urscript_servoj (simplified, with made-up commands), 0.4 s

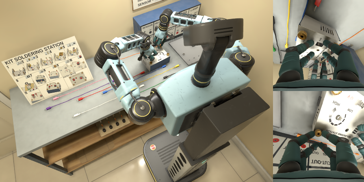R joints 84 30 -88 68 90 -78 -78, 592 -152 91, 7 15 -99, -43 90 10, 14, tips 18 -16 131, 19 15 131, -19 6 132, -19 -8 132. L joints 107 10 -123 83 -69 43 94, 525 -49 92, 18 -32 -93, 87 49 0, 21, tips 19 19 131, 19 -19 131, -19 -19 131, -19 19 131. Torso joints 665. Base. Camera -211 353 963, 51 -20 -84, -43 -90 -5
right: servoj([1.4651, 0.5193, -1.5432, 1.1783, 1.5715, -1.3650, -1.3609])
right: rq_move(222)
right: set_thumb([0.018, -0.016, 0.131])
right: set_index([0.019, 0.015, 0.131])
right: set_middle([-0.019, 0.006, 0.132])
right: set_ring([-0.019, -0.008, 0.132])
left: servoj([1.8676, 0.1699, -2.1389, 1.4493, -1.2087, 0.7454, 1.6377])
left: rq_move(206)
left: set_thumb([0.019, 0.019, 0.131])
left: set_index([0.019, -0.019, 0.131])
left: set_middle([-0.019, -0.019, 0.131])
left: set_ring([-0.019, 0.019, 0.131])
set_torso([0.665])
set_base([0.000, 0.000, 0.0000])

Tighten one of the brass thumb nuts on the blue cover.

right: servoj([1.4727, 0.5072, -1.5553, 1.1595, 1.5177, -1.4142, -0.3891])
right: rq_move(255)
right: set_thumb([0.018, -0.007, 0.128])
right: set_index([0.019, -0.001, 0.125])
right: set_middle([-0.019, -0.008, 0.124])
right: set_ring([-0.019, 0.004, 0.125])
left: servoj([1.8400, 0.1681, -2.1492, 1.4349, -1.2177, 0.7243, 1.6258])
left: rq_move(152)
left: set_thumb([0.020, 0.032, 0.134])
left: set_index([0.019, -0.030, 0.134])
set_torso([0.663])
set_base([0.000, 0.000, -0.0002])
